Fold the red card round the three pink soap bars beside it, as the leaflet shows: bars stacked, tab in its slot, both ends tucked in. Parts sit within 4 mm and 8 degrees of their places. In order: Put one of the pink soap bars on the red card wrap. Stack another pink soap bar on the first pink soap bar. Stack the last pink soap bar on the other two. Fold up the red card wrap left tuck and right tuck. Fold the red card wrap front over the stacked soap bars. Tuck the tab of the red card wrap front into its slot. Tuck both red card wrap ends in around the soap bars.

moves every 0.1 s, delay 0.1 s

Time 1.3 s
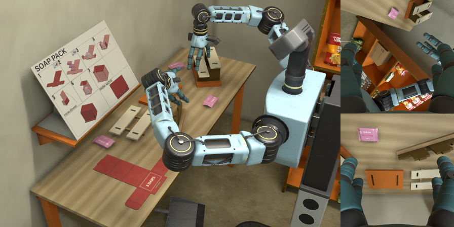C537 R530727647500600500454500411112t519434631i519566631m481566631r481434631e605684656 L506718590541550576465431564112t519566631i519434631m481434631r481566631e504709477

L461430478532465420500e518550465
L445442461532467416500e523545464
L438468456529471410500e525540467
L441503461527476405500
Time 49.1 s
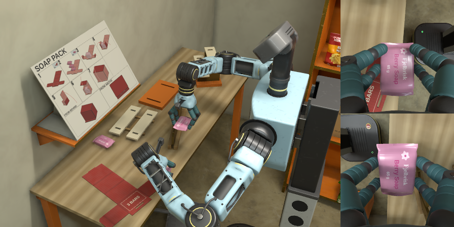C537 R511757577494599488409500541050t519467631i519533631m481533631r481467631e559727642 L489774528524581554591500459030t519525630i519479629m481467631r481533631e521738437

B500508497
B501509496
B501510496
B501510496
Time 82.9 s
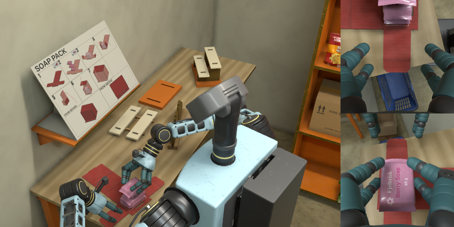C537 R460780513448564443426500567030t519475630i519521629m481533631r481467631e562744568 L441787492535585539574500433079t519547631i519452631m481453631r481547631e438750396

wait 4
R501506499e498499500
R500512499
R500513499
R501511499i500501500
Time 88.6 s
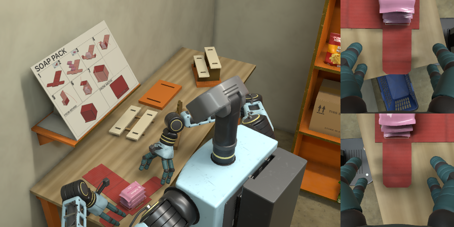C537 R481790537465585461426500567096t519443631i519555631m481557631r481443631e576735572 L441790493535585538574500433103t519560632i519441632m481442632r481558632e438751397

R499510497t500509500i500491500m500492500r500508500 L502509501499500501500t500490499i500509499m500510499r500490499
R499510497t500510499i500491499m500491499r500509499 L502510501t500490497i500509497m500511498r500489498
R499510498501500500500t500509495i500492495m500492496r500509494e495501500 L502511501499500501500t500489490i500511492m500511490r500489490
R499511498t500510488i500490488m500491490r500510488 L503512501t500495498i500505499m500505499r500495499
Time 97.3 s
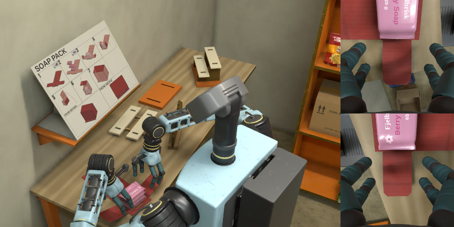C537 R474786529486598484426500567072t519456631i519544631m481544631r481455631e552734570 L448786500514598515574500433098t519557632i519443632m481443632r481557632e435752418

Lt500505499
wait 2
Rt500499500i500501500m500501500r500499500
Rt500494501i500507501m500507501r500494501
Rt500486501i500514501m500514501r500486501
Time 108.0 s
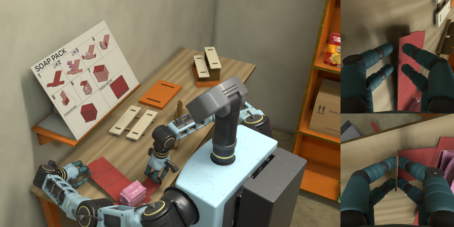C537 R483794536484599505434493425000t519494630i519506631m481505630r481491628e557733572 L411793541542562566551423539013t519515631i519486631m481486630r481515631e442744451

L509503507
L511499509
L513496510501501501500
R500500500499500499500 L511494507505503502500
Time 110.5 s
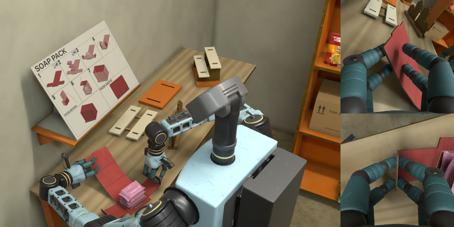C537 R482796537495600495434493426000t519494630i519506631m481505630r481492628e554733571 L422779540554524580581461457014t519515631i519484632m481486631r481515631e446758442

L521479479529508528500i500504498
L521480478528507528500
L523483477527507530500i500505498r500498499
L524487476525507532500i500505498
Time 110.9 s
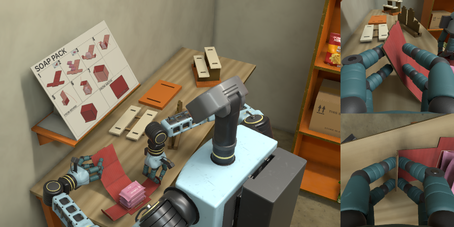C537 R482796537495600495434493426000t519494630i519506631m481505630r481492628e554733571 L428771533556514582582507443015t519515631i519484631m481486631r481516632e451766433

L526490474523507533500i500506498
L527492473522506534500r500496499
L527495472521506534500r500495499
L527498473521506535500r500494498
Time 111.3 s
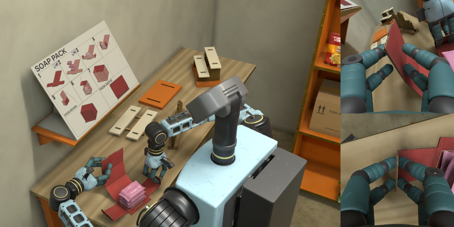C537 R482796537495600495434493425000t519494630i519506631m481505630r481492628e554733571 L437767525556513582565554447014t519515631i519485631m481486631r481518632e457772423

L526503473520507535500i500505499r500493498
Ri500473482m500479487r500518490 L526508474519508535500r500492497
L525513475518508535500
L524517476518508536500i500505499r500491497
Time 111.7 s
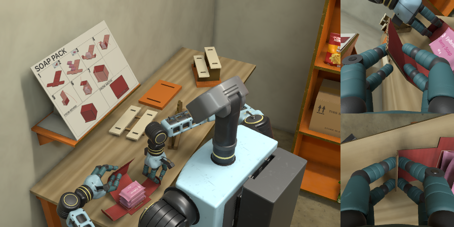C537 R482796537495600495434493425000t519494630i519506631m481505630r481492628e554733571 L446768515556516581531587461013t519515631i519485631m481486631r481518632e463775413

L522522478518508536500r500490497
L519524482519509535500
L510521491520510535500r500490496
L501514499519509532500r500490496
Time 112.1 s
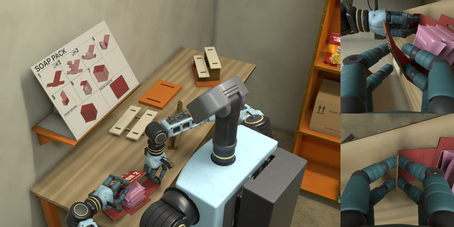C537 R482796537495600495434493425000t519494630i519506631m481505630r481492628e554733571 L453774508555522580493597479013t519515631i519485631m481486631r481517632e470777404

L497507503514507523500i500506498r500489496
hold
Li500507498
Lr500490496
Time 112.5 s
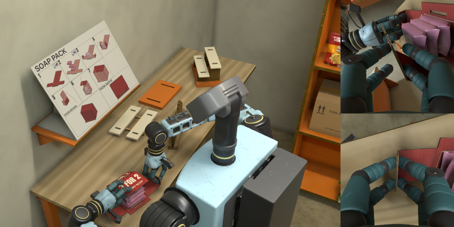C537 R481796537495600495433493426000t519494630i519507631m481505630r481492628e554733571 L454779508556524579459591502014t519515631i519484632m481486631r481515631e471777405

hold
Lr500490496
Li500508497
L500499500
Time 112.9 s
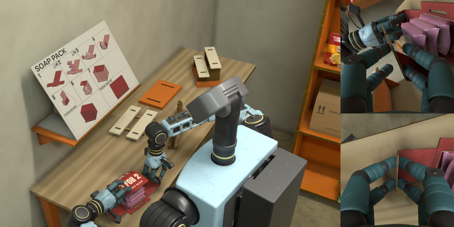C537 R482796537495600495433493426000t519494630i519506631m481505630r481492628e554733571 L454779508556524579458591502014t519515631i519484632m481486631r481515631e471777405

hold
L500500500i500508497
Ri500472481
Li500508497
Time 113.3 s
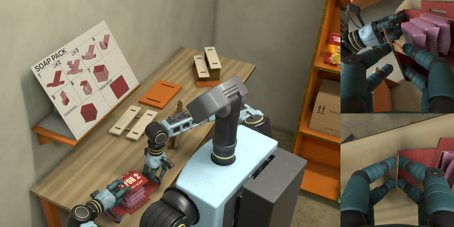C537 R482796537495600495433493426000t519494630i519507631m481505630r481492628e554733571 L454779508556524579458591502014t519515631i519485631m481486631r481515631e470777405

L500499499
Li500508497r500491497
L493500506504501506500
L480501517510504516500
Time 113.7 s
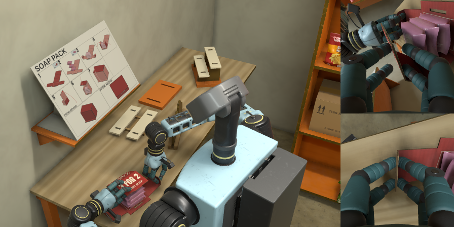C537 R482796537495600495433493426000t519494630i519506631m481505630r481492628e554733571 L454779508556524579458591502013t519515631i519485631m481486631r481514631e470777405

L471503526516507523500
L468507529517507525500i500509497
L475506524510504514500
L485499514497498496500r500493498
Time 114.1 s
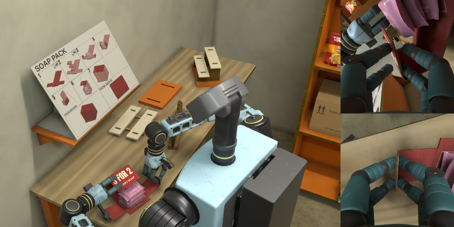C537 R481796537495600495433493426000t519494630i519507631m481505630r481491628e554733571 L444781517556524579438576521013t519515631i519486631m481486631r481512630e464776414

L494493506486493481500
L497489502480491473500i500507497r500495499
L498488502479490470500r500496499
L498488502479490469500i500504498r500497499
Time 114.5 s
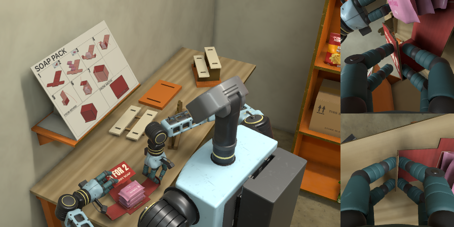C537 R482796537495600495433493426000t519494630i519507631m481505630r481491628e554733571 L441779520556524579456590503010t519515631i519489630m481486631r481512631e461774419

L497490503479490469500
L496491504479491469500i500502499r500497498
Rm501480488 L494492505479491469500i500501500
L493493506479491469500i500499501r500498498
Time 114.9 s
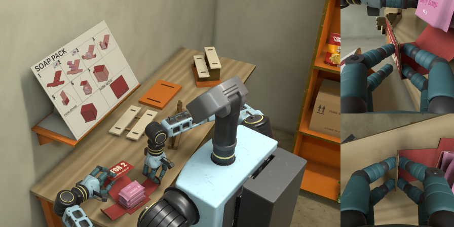C537 R482796537495600495433493426000t519494630i519507631m481505630r481491628e554733571 L440776521556524579494597475008t519515631i519490629m481486631r481512631e459773420

L493494507479490469500
L493494507478490469500i500498501r500499499
L493494506478490469500i500498501
L492494505479490469500i500498501
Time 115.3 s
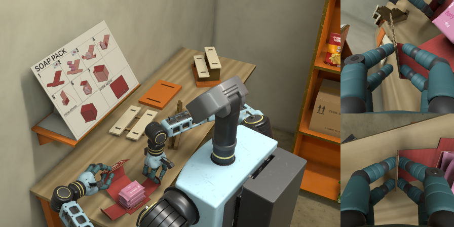C537 R482796537495600495433493426000t519494630i519507631m481505630r481491628e554733571 L437773524556524579533581452010t519515631i519488630m481486631r481512630e456772423

L486494497483492475500i500498501r500502501
L477496483490495484500
L476497477i500498500r500503501
L484499483r500502501
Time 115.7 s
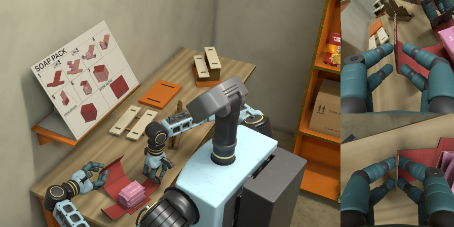C537 R482796537495600495433493426000t519494630i519506631m481505630r481491628e554733571 L431772522555524580558558442012t519515631i519487631m481486631r481513630e453770424

Rr501518491 L494499492500500500500i500499500
Rr501518491
Ri501471480m501480488
hold
Rt500509496i500484492m500489495r500510496 L500501500496499495500t500505500i500495500m500495501r500505500
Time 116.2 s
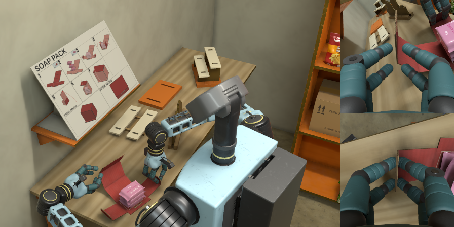C537 R482796537495600495433493426000t519494630i519506631m481505630r481491628e554733571 L428772519555524580558557442013t519515631i519485631m481486631r481515631e452769422

Rt500501500i500501500m500501500r500501500 L499503501488496486500
Rt500498500i500502500m500502500r500498500 L497505501482494478500t500509500i500491500m500491500r500509500
Rt500496500i500504500m500504500r500496500 L496506501479493474500m500493500
R500493500498503500500t500489500i500510500m500511500r500489501 L496507500478493473500t500509500i500491500m500490500r500510500
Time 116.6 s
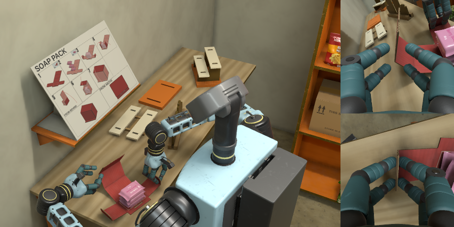C537 R482796537495600495433493426001t519492631i519509631m481507631r481490629e554733571 L427773519556526579567542439024t519520631i519480631m481481631r481520631e451768423

R501480500496508500500t500489500i500510500m500511500r500487502 L496507500477493473500i500493500r500507500
R501474500493516499500t500491501i500509500m500510501r500489502 L496506501477493474500t500509500i500490500m500490500r500509500
R501479499488525498500t500496500r500496501 L496506501478493474500i500493500r500507500
R500487499485531497500r500501501 L496506501478492473500t500509500i500490500m500490500r500510500
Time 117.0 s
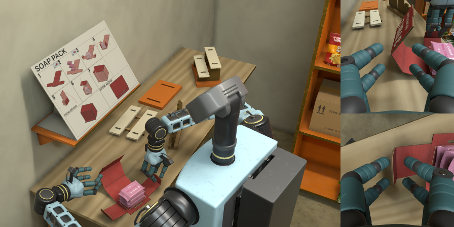C537 R482792537495600492429491430019t519482631i519517631m481516631r481480630e555732572 L425775519558528576579505439041t519529631i519472631m481472631r481528631e449766425

R499492499483535498500m500502500e513501502 L496507501478492473500
R499493499483536498500 L496506501478493473500t500509500i500490500m500490500r500510500
R499493498482536498500 L496506500478493474500
R498495496482536498500 L496506500478493474500t500509500i500490500m500490500r500510500
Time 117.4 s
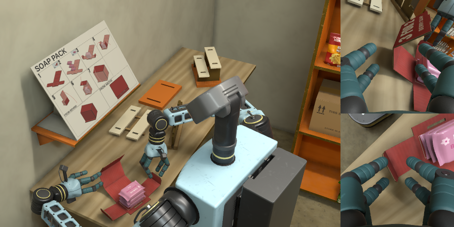C537 R481786537490596475406483470025t519479631i519521631m481520631r481479631e560732573 L424778520561529574577457453063t519540631i519461631m481461631r481539631e447764428

R497497495482536498500 L496507500477492474500
R495500492482536498500 L495507501477492473500t500509500i500490500m500490500r500510500
R493503491483536498500 L495507501478493473500
R491504489483536498500 L496506501478493473500t500509500i500491500m500490500r500509500
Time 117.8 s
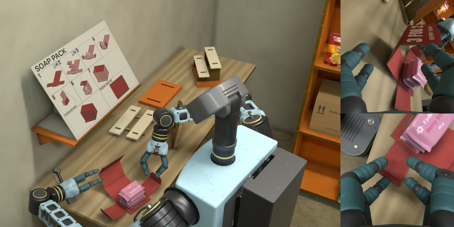C537 R479785535478590461403484518025t519479631i519521631m481521631r481479631e566734572 L422781520564529571560424476082t519549631i519451631m481451631r481549632e445761431

R491505488483536498500 L496506500478493474500
R492508489484532498500e511507497 L496507500478493474500t500509500i500490500m500491500r500509500
R495513491487525499500e509506497 L496507500478492474500
R497514494492516500500 L497505500482494479500
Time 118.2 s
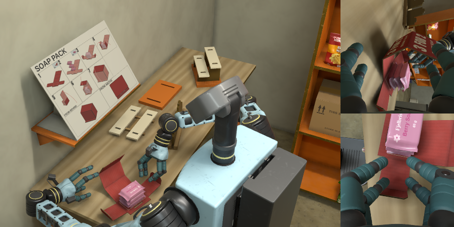C537 R476787531464583457417493555025t519479631i519521631m481521631r481479631e571737571 L420783521567526569536407501099t519558631i519443632m481442631r481557632e443757436

R499510497496508500500 L498502500489496487500
hold
L501499499
hold
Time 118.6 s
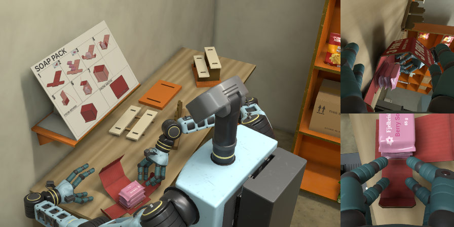C537 R474791530457579456429500570025t519479631i519521631m481521631r481479631e573739571 L419785521569524569512403521111t519563631i519436631m481437631r481563632e441754439

hold
hold
R501506500 L502499501
R502512500 L502500503t500497501i500505502m500505502r500495502
R502514500 L502500504t500499500i500502500m500501500r500499500
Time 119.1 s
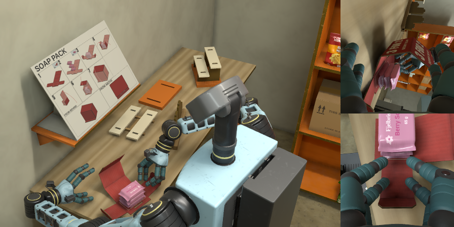C537 R474792530457579456429500571025t519479631i519521631m481521631r481479631e573739571 L419785522568524569512403521111t519563632i519436632m481437632r481563632e442754439

R502512500 L502500505t500498501i500504501m500504501r500496501
R502510500 L502500504t500495501i500509502m500509502r500492502
R501508499 L504499505t500501499i500498499m500498499r500503499
R501505499 L511499511t500499500i500502500m500501500r500499500
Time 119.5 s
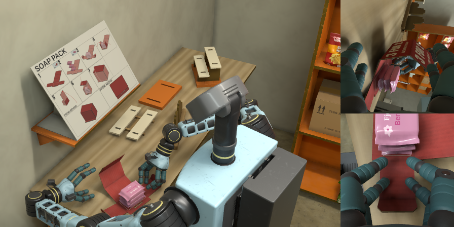C537 R475796530457579456429500570025t519479631i519521631m481521631r481479631e573740570 L419785523569524569512403521103t519560632i519441633m481442633r481558633e441752441

Rr500499500 L519499518t500503499i500495498m500495498r500505498
L524499523
L526499525
L525499524m500498499
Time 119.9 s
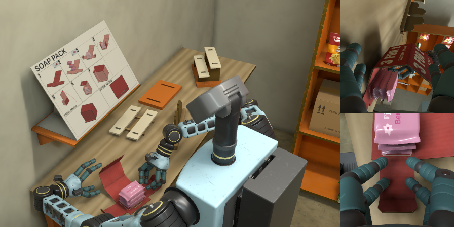C537 R475797530456579456429500571025t519479631i519521631m481521631r481479631e573741570 L424785529568524569512403522106t519561632i519439632m481440632r481561632e444754443

L523499520i500501500m500501500
L521498507501500502500t500496501i500506502m500506502r500494502
L520496493502501504500t500496500i500504500m500504500r500496500e508519479
L520492484508503510500t500499501i500503501m500503501r500497501e508522471
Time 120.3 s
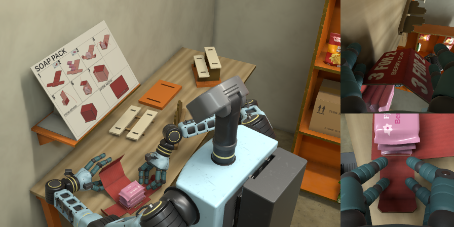C537 R475797530456579456429500571025t519479631i519521631m481521631r481479631e573741570 L434785536568525569514403521103t519560632i519441632m481441632r481560632e448758444

Rr500499501 L521488482514506515500t500497501i500507501m500507501r500493501e508519472
L520487483518508520500t500493501i500511502m500512502r500489502
L519488484520509522500
L518490484521509523500t500495500i500507501m500509501r500491501
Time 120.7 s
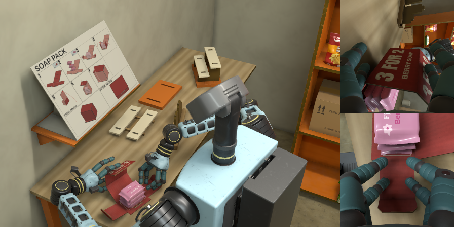C537 R475797530457579456429500570025t519479631i519521631m481521631r481479631e573741570 L440781530568527568534406504089t519554633i519449634m481448633r481553633e451765434

Rm500501501 L518492484521509522500t500499500i500501500m500503500r500496500
L518494484520509522500t500499500i500502499m500505500r500494500
L518496483520509522500t500498500i500503499m500505500r500494500
L517499483520510523500t500496500i500505499m500507500r500493500
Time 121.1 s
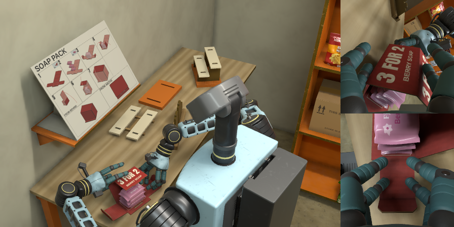C537 R475797530457579456429500570025t519479631i519521631m481521631r481479631e573741570 L447779524567529568558422476082t519551633i519454634m481451633r481550633e454770426

Rr500498501 L516501483520510523500t500499499i500500499m500503499r500497499
L515502484520510523500t500498500i500502500m500505500r500495500
L514504484520510522500t500504498i500490498m500492498r500506498
L513506484520511523500i500491498m500491498r500507498
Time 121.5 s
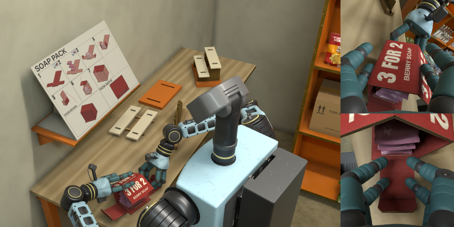C537 R475797530456579456429500571025t519479631i519521631m481521631r481479631e573741570 L452779518567531568572450452077t519549633i519456633m481454632r481547633e457772419

L512507486519511523500t500503499i500496499m500496499r500504499
L510508487519511524500t500499500i500498499m500499499r500501499
L509509488519511524500t500499500m500501500
L508510488518512524500t500496500i500505500m500507501r500494501
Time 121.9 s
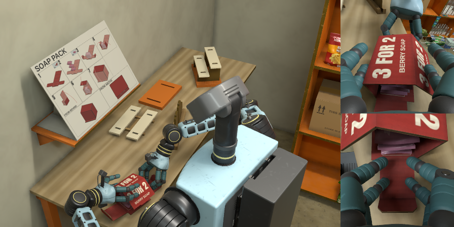C537 R475797530456579456429500571025t519479631i519521631m481521631r481479631e573741570 L456782513566534567574486434086t519552631i519449631m481447631r481553631e460774414

L507509490517511522500t500493501i500511501m500513502r500488502
L505507493512508515500t500492501i500512501m500514502r500487502
L503503496506504508500t500501500i500498500m500501500r500499500
Rm500502500
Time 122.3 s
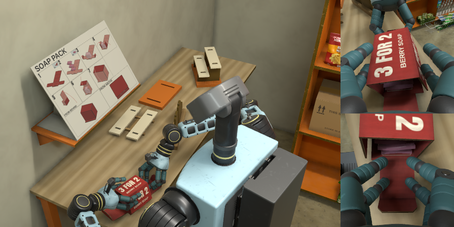C537 R475797530456579456429500571025t519479631i519521631m481521631r481479631e573741570 L458785510565537566566514426072t519545632i519457632m481452632r481547632e462774410

Lt500504499i500493499r500504498
Rr500497501
hold
hold
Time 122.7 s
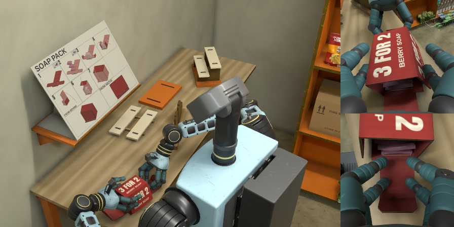C537 R475797530457579456429500571025t519479631i519521631m481521631r481479631e573741570 L458785510565538566565517426081t519549631i519452631m481450631r481550631e462774409

Lm500502500r500499500
L500500500t500499500i500501500r500497500
L499501499503502503500t500495500i500507500m500507500r500491501
L498503499506503506500t500492500i500513500m500513501r500486501
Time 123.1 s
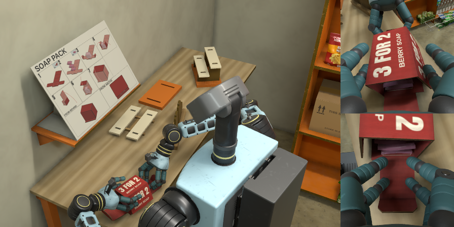C537 R475797530457579456429500571025t519479631i519521631m481521631r481479631e573741570 L458785510565538566565517426081t519548631i519452631m481450631r481550630e462774409

L498504498507504508500t500500501i500499500m500503500r500498501
L499505498507504508500t500503500i500496500
L499507497505503506500
L500508498504502503500r500501500
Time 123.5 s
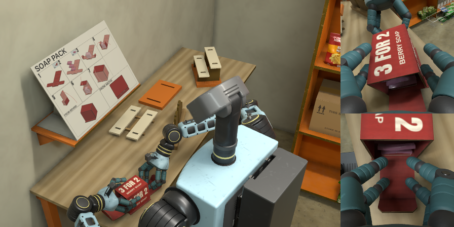C537 R475797530457579456429500571025t519479631i519521631m481521631r481479631e573741570 L458786510565538566559529425076t519547631i519454631m481452631r481547631e462774409

Rr500496501 L500506499
hold
Lm500503501
hold
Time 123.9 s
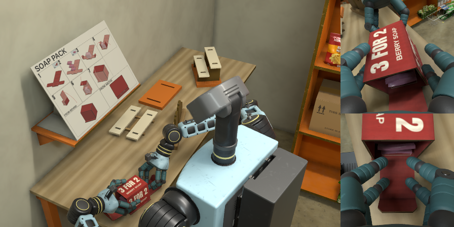C537 R475797530457579456429500571025t519479631i519521631m481521631r481479631e573741570 L457788509565537566558532425078t519547631i519453631m481451631r481549631e462775409

Lm500504501r500498500
Lt500499500i500501500m500502500r500499500
Rm500502501 L500500500500500501500t500495500i500507500m500507500r500494500
Rr500496502 Lt500493500i500510500m500510500r500490500
L499501500501501502500t500492500i500512500m500513500r500487500
Li500509500m500513500r500488500
L500500500t500502500i500495500m500504500r500499500
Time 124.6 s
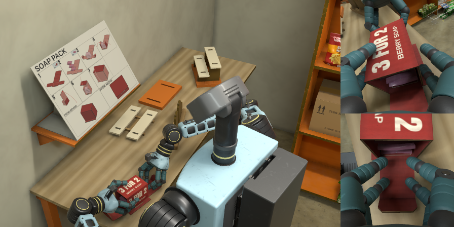C537 R475797530457579456429500571025t519479631i519521631m481521631r481479631e573741570 L457789510565538566557533425060t519539631i519463631m481455631r481542631e462775409

L500500500501500500500t500504500
hold
Lm500503500
Rm500501501r500495501
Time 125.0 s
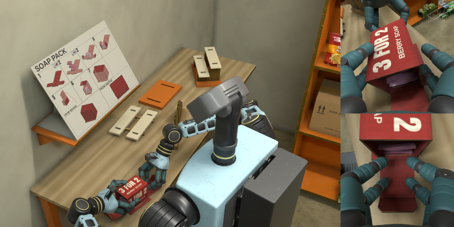C537 R475797530457579456429500571025t519479631i519521631m481521631r481479631e573741570 L457789510565537566557534425068t519542631i519458631m481455631r481544631e462775409

Lm500504500r500499500
hold
Lt500502500i500498500m500503500r500500499
Rm500502500
L501500499i500499500
L501500499499500500500r500499500
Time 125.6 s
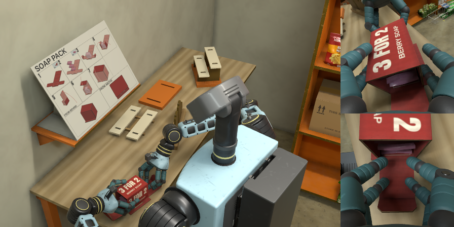C537 R475797530456579456429500571025t519479631i519521631m481521631r481479631e573741570 L457789510565537566557534425072t519544631i519456631m481456631r481545630e462775409

hold
L501500499r500498501
Lm500504500
hold
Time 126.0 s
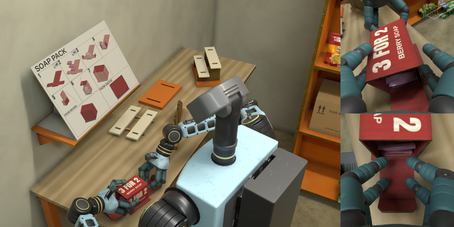C537 R475797530457579456429500571025t519479631i519521631m481521631r481479631e573741570 L457789510565538566557533425072t519544631i519456631m481455631r481546631e462775409

Lr500497501
hold
Lm500505501
L500501499r500497500
L500502499
L501503500r500496500
L501502500
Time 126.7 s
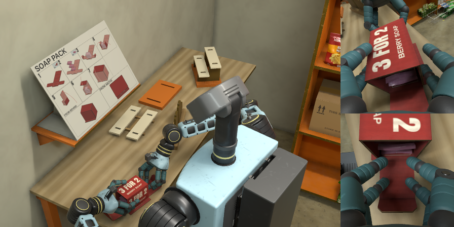C537 R475797530457579456429500571025t519479631i519521631m481521631r481479631e573741570 L457789510565538566557533425072t519544631i519456631m481455631r481545631e462775409

hold
Lm500506500
hold
Rm500502501
hold
Lt500505500i500495500m500501500r500502500
L500499500500500499500m500499500r500503500
L500498500t500505500i500494500m500498500r500505500
